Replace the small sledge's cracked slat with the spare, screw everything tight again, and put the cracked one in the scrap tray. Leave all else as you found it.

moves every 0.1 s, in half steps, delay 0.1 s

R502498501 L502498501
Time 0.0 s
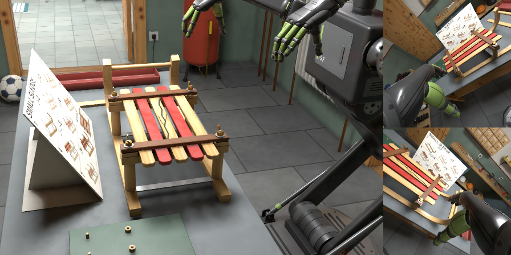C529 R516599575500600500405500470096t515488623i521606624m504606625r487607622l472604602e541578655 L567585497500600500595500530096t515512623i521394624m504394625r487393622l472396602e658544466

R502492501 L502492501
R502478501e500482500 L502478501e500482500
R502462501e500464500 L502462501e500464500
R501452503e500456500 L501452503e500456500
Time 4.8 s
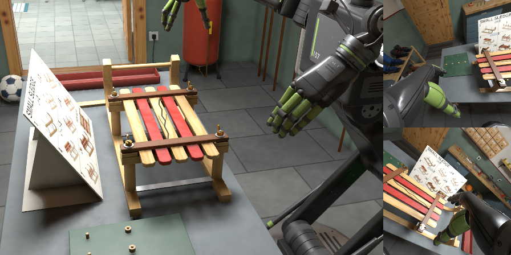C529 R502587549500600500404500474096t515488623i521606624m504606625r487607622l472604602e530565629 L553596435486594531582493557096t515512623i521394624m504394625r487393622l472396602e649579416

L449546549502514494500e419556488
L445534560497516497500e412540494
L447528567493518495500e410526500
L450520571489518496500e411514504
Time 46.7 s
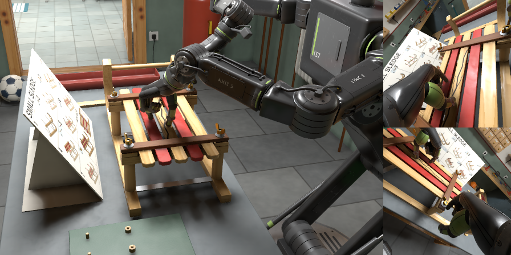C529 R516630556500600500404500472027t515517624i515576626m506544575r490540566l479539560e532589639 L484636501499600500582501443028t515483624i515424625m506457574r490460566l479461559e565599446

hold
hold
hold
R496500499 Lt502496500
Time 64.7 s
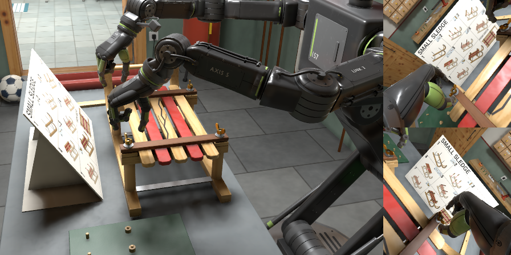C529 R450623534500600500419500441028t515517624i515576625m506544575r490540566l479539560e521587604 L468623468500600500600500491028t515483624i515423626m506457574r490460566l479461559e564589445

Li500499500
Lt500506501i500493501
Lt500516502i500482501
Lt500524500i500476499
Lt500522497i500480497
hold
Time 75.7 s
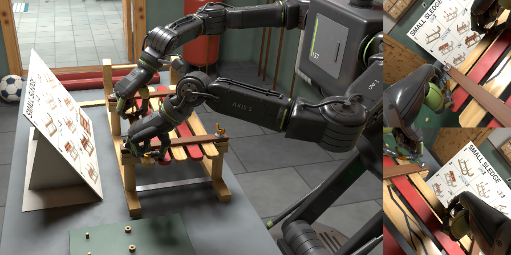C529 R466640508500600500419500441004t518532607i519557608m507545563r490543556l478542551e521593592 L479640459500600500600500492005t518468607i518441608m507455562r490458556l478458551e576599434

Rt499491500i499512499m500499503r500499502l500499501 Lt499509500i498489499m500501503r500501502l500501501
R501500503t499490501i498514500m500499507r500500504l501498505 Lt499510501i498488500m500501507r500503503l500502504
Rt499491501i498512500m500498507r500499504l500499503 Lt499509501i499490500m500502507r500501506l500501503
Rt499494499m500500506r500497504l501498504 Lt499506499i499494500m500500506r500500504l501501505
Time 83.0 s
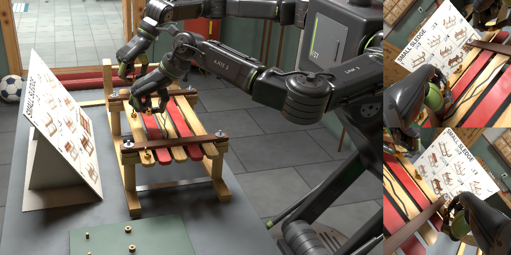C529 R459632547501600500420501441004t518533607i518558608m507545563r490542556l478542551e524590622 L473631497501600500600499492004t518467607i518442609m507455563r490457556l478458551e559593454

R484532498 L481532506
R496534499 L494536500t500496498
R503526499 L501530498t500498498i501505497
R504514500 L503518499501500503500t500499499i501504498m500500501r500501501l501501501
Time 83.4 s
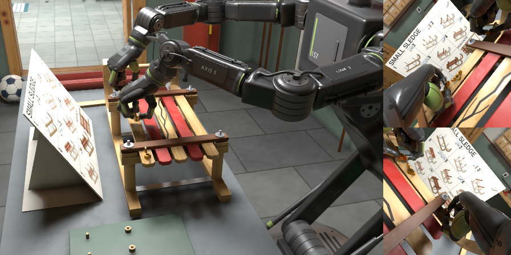C529 R455638547500600500420500441004t518533607i518558608m507545563r490542556l478542551e524593620 L469638499501600500600499492004t518467607i518442609m507455563r490457556l478458551e558595457

Lm500500502r500501502l501501502
L503502499r500501502
Lm500500502
Lr500500501
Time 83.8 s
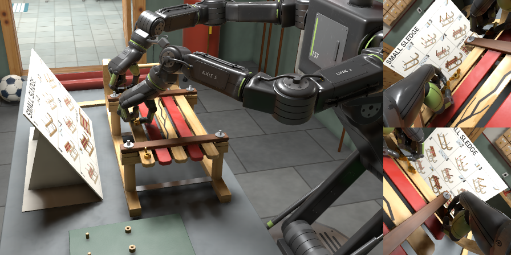C529 R455640547500600500419500441004t518533607i518558608m507545563r490542556l478542551e524594620 L469640499500600500600500492004t518467606i519442608m507455566r490458558l479459553e558597456

Rt500503498i501496498 Li500502499
Rt500501500i500499500 Lt500499500i500500501m500500499r500500499
Rt500498500i500502500 Lt500502500i500498500r500500499
R502502501t500495501i499504500 Lt500505502i500496500
Rt500492501i499509499m500499503r500499502l500499501 Lt499508500i499491499m500501502r500500502l500501501
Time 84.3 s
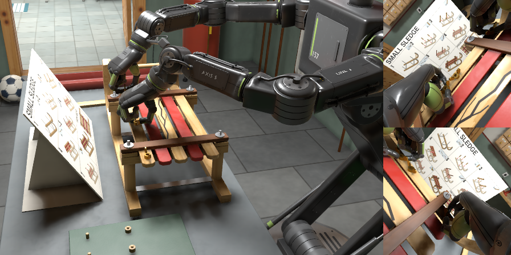C529 R455640547500600500419500441005t518532607i518559608m507545563r490542556l478542551e524594620 L469640499500600500600500492005t518468606i518441609m507455565r490458558l479459553e558597456

Rt500492501i499510500m500499506r500497503l501498505 Lt500506500i499491499m500501505r500502503l500502503
Rt499494501i499508500r500499506l500499504 Lt500502499i499492499m500500506r500503504
Rt499496499i499505500m500500506r500499504l501498504 Li499497500m500500506r500502503l501502503
R504492500i500501500m500500505r500500503l501499504 L503486499i500501501r500500502l501501502
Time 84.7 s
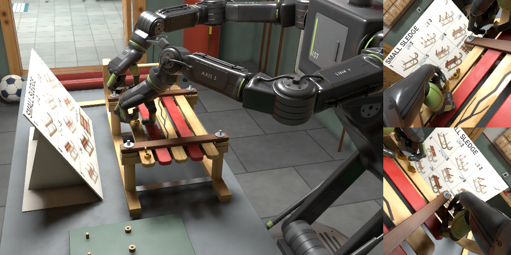C529 R455640547500600500419500441017t517525607i517569607m507544568r490540560l478540554e524594620 L469640499500600500600500492016t518475607i518431607m507456570r490460561l478461555e558597456

R503478499i500498501m499499505r500500502l501499504 L503464499r500500502
R501464498t500503500i500497500r500500502 L503450493i500502500m500500501r500500502l500500501
R503458497t500504500i500497500r500500502 L503450482t500499500l500500501
R499462491r500500502 L500462460r500499501
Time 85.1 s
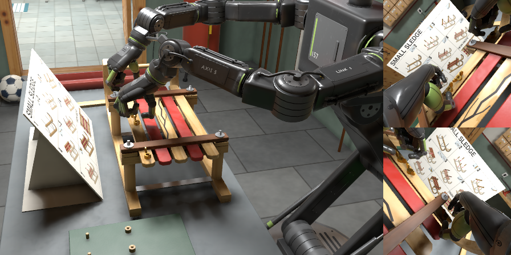C529 R455636547500600500419500441018t517523606i517569608m506543574r490540564l479539559e524593620 L468634498500600500600500492015t518474606i517432608m507456573r490461564l479462558e558594456

R494468483i500499500r500500502 L499482435r500499501l500499501
R489480472 L497494418
R484488464 L497498413r500500501l500499501
R484494464 L499500418e516494474
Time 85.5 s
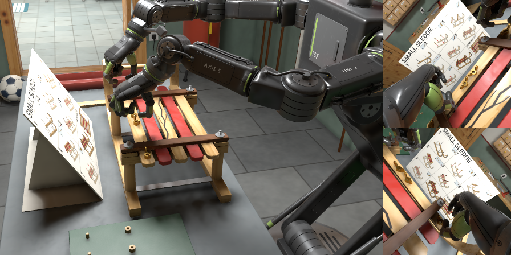C529 R453630544500600500419500441013t517526606i517567608m506543574r490540566l479539559e523590616 L468630486500600500600500492014t518473606i517432608m507456574r490460565l479461559e561593451

R486498469 L500500432e512492481
R490500477 L499496446e505498491
R492498482 L500498461
R494500487 L503500475
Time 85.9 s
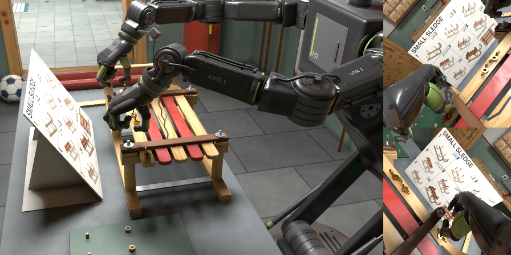C529 R450630537500600500419500441013t517526606i517567608m506543574r490540566l479539559e521589607 L467630470500600500600500492014t518473606i517432608m507456574r490460566l479461559e564592446

hold
hold
hold
L502498501
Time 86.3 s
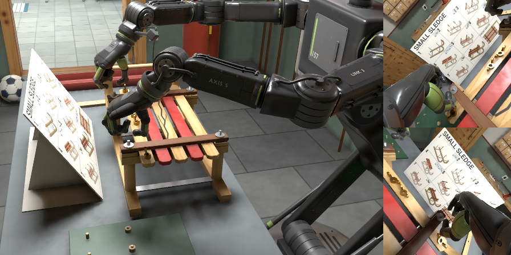C529 R448630535500600500419500441013t517526606i517567608m506543574r490540566l479539559e521589605 L467630466500600500600500492014t518473606i517432608m507456574r490460566l479461559e565592445

L502498501
hold
hold
R505516498 L503516503
R506534496 L503534508
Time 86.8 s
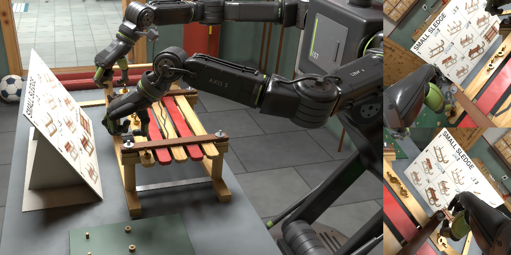C529 R448630535500600500419500441013t517526606i517567608m506543574r490540566l479539559e521589605 L467630466500600500600500492014t518473606i517432608m507456574r490460566l479461559e565592445

R503538497 L504538506
R501528498 L504528501
R504514500e500502496 L503514499
L504504501
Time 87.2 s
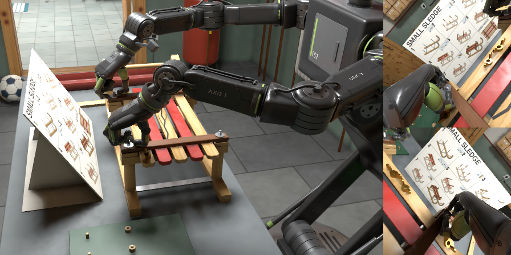C529 R449638534500600500419500441013t517526606i517567607m506543574r490540566l479539559e521593604 L467638467500600500600500492014t518473606i517433607m507456574r490460566l479461559e565596445

R504502501
Rt500502500i500498500m500501499r500500499 Li500501500
Rt501505499i501495499m501500497r500500497l500500498
Rl501500497
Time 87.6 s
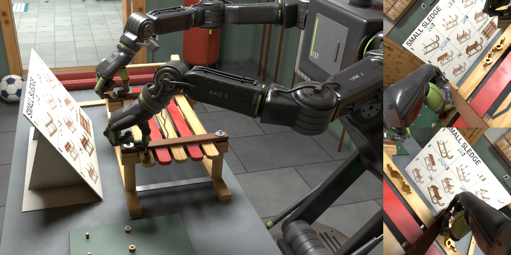C529 R449638534499600500419499441012t517527606i517566607m506543573r490540566l479539559e521592604 L467638467500600500600500492013t518473606i517433607m507456574r490460566l479461559e565596445

Rm500500497r500500497 Li500500501
Rt501502500m500500497r500500497l501501497
R502500501i499501501m500500497r500500497
R502498501t500501500m500501498r500501498l500501499
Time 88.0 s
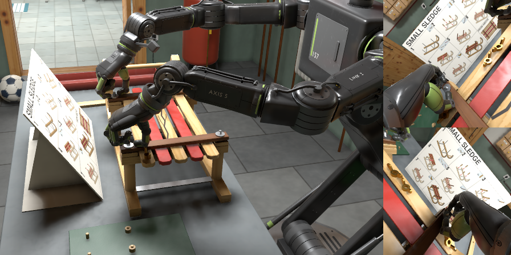C529 R449638534500600500419500441009t517529606i518563606m506543569r490540561l479539555e521592604 L467638467500600500600500492013t518473606i517433607m507456574r490460566l479461559e565596445

Rt500499500m500501500r500501500
Rm500500502r500501501l500500501
Ri500501501r500500502l500500502
Rm500500502r500500502
Rt500502500i500499500 Lt500495500i500505500
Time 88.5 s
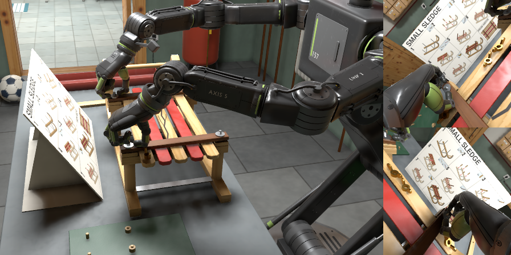C529 R449638534500600500419500441010t517528606i518563607m506544570r490541562l479540556e521592604 L467638467500600500600500492013t518473606i517434607m507456574r490460566l479461559e565596445

Rt500504499i500498499m500500499r500500499l500500499
Rt500505499i500497499m500500497r500500497l500500498
Ri500496499 Lt500502500i500500501
Rt501505499i501496499m500500497r500500497l500501498 Lt500500499i500502499
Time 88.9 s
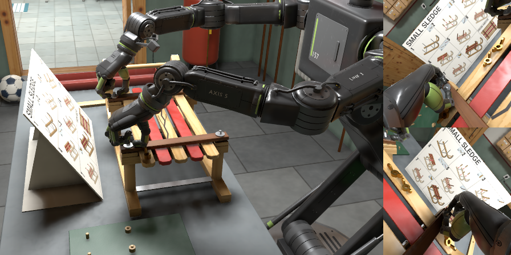C529 R449638534500600500419500441009t517530606i518563607m506544569r490541561l479540555e521592605 L467638467500600500600500492009t518470607i518437608m507456574r490460566l479461559e565596445

Rt501505498i501495498m500500497r500501497l500501498 Lt500497498i501505498m500500497r500500497l500500497
Rm500500497l500501498 Li501504499l501500497
Rt500505498r499501498l500501498 Lt500496499m500500497r500500497
Rm500501498r499501498l500501498 Li501505498m500500497r500500497l501499498
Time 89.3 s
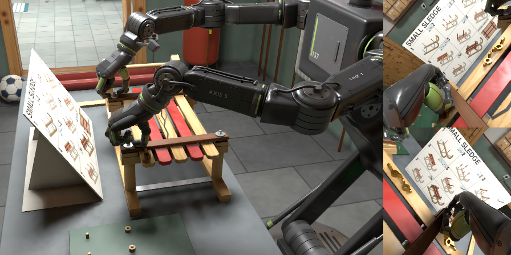C529 R449637534500600500419500441008t518530606i518563607m506544565r490541558l478541553e521592605 L467638467500600500600500492009t518470606i518437607m507456571r491460564l479461557e565596446

Lt500496498i501506497m500500497l500500498
Lm500500497r500500497l500500498
R501500498 L502498501m500500497r500500497l500500498
R501496498 L502496501
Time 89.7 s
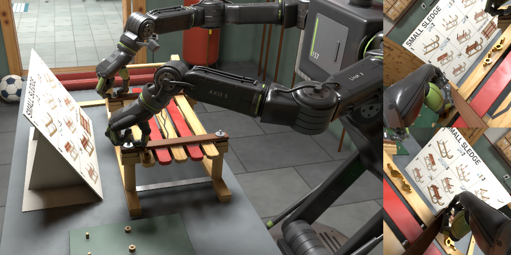C529 R449637534500600500419500441009t518530606i518563607m506545563r490542556l478542551e521592604 L467638467500600500600500492009t518470606i518437608m507456567r491460560l479460554e565596446

R501492498 L502492501m500500497r499499498l500499498
R501488498 L502488501
R503484499498500499500 L503484499
R503480499 L503482499i501506498m500499498r500499499l500499499
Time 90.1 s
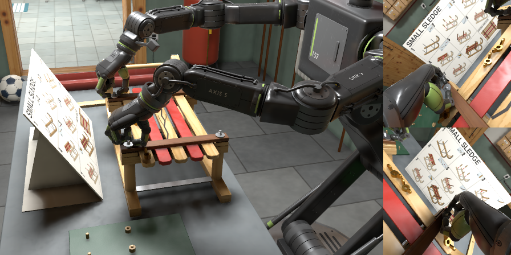C529 R449637534500600500419500441009t518530607i518562607m506545563r490542556l478542551e521592604 L467637467500600500600500492009t518470607i518437608m507456564r490460558l479459552e565595445

R503480499 L502482501
R503482499 L502482501
R503480497 L503482503r500499499
R508478495 L506480507
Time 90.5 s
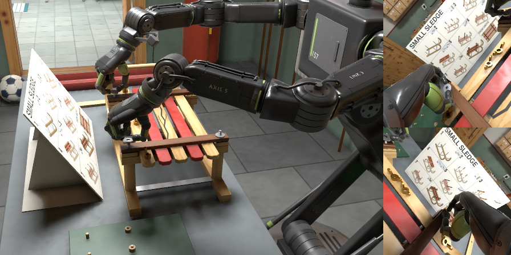C529 R449633534500600500419500441009t518530607i518562607m506545563r490542556l478542551e521590604 L467633467500600500600500492009t518470607i518437608m507455562r490459557l478458552e565594445

R519482490 L513482518
R535488481 L521488534
R550496470 L528496551
R559500463 L532500561
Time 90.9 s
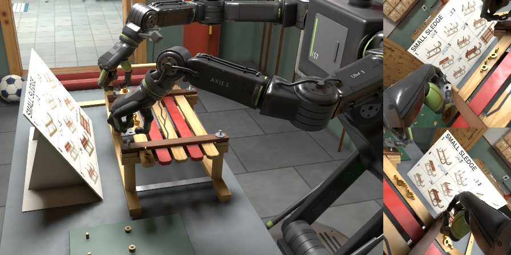C529 R454630530500600500419500441009t518530607i518563607m506545563r490542556l478542551e521589606 L470631473500600500600500492009t518470607i518437608m507455562r490458556l478458551e566594444

R559504463 L532504561
R551508468e500498496 L529508554e496504505
R536518477500500500500 L519518539e499504504
R522528487 L511530521
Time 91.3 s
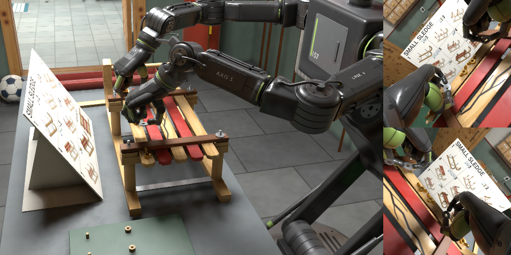C529 R465632524500600500419500441009t518530607i518563607m506545563r490542556l478542551e521589606 L476632484500600500600500492009t518470607i518437608m507455562r490458556l478458551e566595444

R510536495 L505536508
R502532501 L504532501
R501520503 L503520499
hold
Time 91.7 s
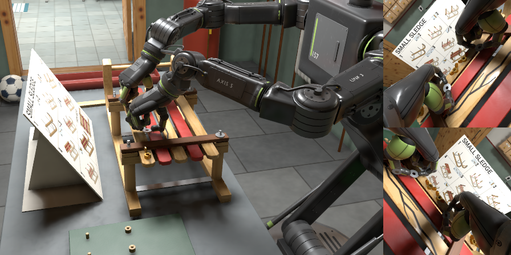C529 R467640522500600500419500441009t518530607i518563607m506545563r490542556l478542551e521593606 L477640487500600500600500492009t518470607i518437608m507455562r490458556l478458551e566598444

hold
R502500501
hold
hold
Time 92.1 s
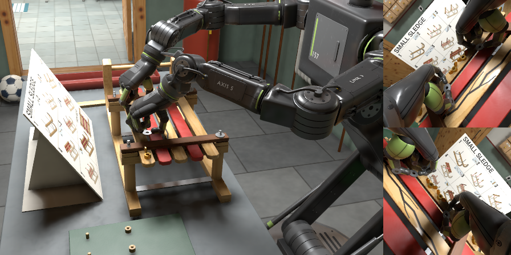C529 R467640522500600500419500441009t518530606i518563607m506545563r490542556l478542551e521593606 L477640487500600500600500492009t518470607i518437608m507455562r490458556l478458551e566598444

L502500501
hold
L503500499
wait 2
Rt500504498i500497499r500501500 Lt500497498i500504498r500499500
Rt500501500i500499500 Lt500499499i500502499
Rt500499500i500501500r500499500 Lt500501500i500499500r500501500
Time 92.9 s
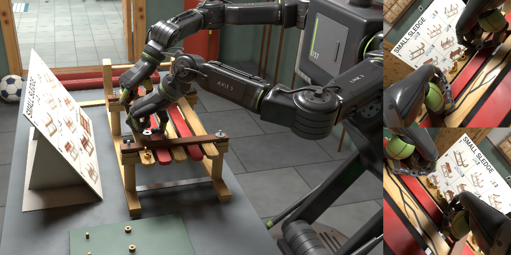C529 R467640522500600500419500441009t518530606i518563607m506545563r490543556l478542551e521593606 L477640487500600500600500492009t518470606i518437608m507455562r490457556l478458551e566598444

Rt500496500i500503500r500499500 Lt500504500i500497500r500501500
R502500501 Li500496500
Rt500498500
R502494501 L502496501
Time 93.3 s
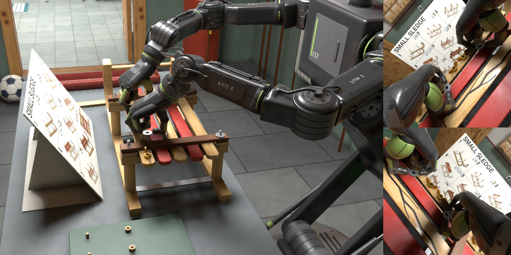C529 R467640522500600500419500441013t518527606i518565607m506545563r490542556l478542551e521593606 L477641487500600500600500492014t518473606i518435607m507455562r490458556l478458551e566598444

R502476501i500502500 L502476501
R504454501i500501500m500500501r500500501l500500501 L504454501i500499501
R514446509m500499505r500500503l500498504 L515446499m500501505r500501502l500501503
R528454521m500498507r500499503l500499503 L534454496t499499500i499500500m500502507r500501506
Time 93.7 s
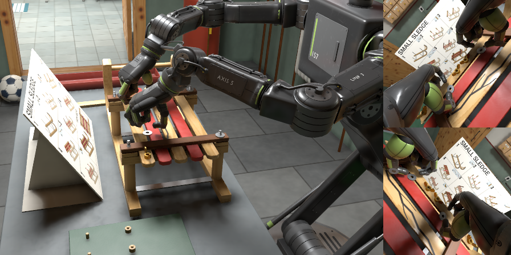C529 R468634522500600500419500441014t518527606i518567607m506545564r490542557l478542552e521591606 L477635487500600500600500492015t518474606i518433608m507455563r490459557l478459551e566596444

R549470536m500499507r500499506l501498505 L560470493m500502507
R564486550m500500506r500499505l500500503e513492567 L583486489m499500506l501502503e544496451
R576496559r500500504l501500502e520494578 L596496485m499499505r500500502l501502503e555500446
R581498563500500500500r500500502l501500502 L602498485m500499503r500500502l501501503e561500446
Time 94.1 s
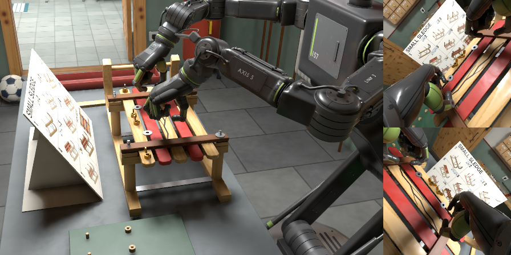C529 R479629532500600500419500441013t518527606i518567607m506543573r490540563l478540557e523588617 L491630484500600500600500492013t517473606i517433608m506457572r490460562l479461556e573594436

R579500562r500500502 L599500486r500500502
R574502558m500500501r500500502 L595502487m500500501r500500502l500500502
R564502550l500500501 L582502488r500500502
R553500540l500499501 L567502491
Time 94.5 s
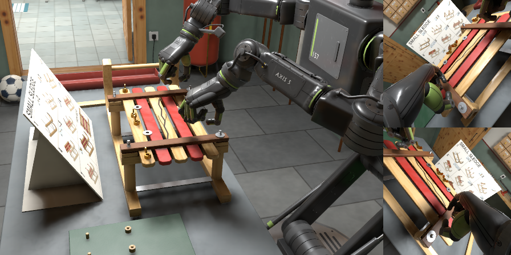C529 R495630545499600499419499441013t518527606i518567607m506543574r490540566l479540558e529588634 L513630482499600500600501492013t517473606i517433608m506457574r490460565l479461558e587594425

R542500531 L552500492
R529500524 L538500495
R517500513 L520500499
L506498500
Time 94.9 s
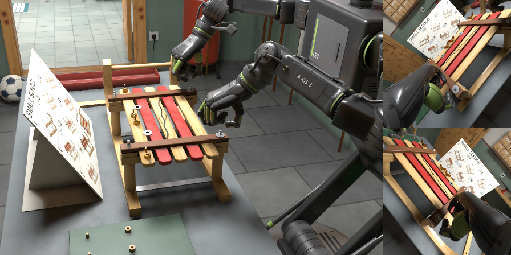C529 R503630551500600500419500441013t518527606i518567607m506543574r490540566l478539559e534589642 L523630480500600500600500492013t517473606i517433608m506457574r490460566l479461559e596595420

L502498501
R502498501
hold
hold
hold
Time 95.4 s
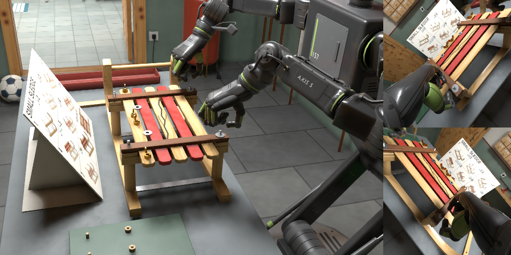C529 R504630551500600500419500441013t518527606i518567607m506543574r490540566l478539559e534589643 L523630480500600500600500492013t517473606i517433608m506457574r490460566l479461559e596595420

R507516494 L501516509
R512534490 L500532517
R509538493 L501536513
R505530498e500508500 L502532505497500501500
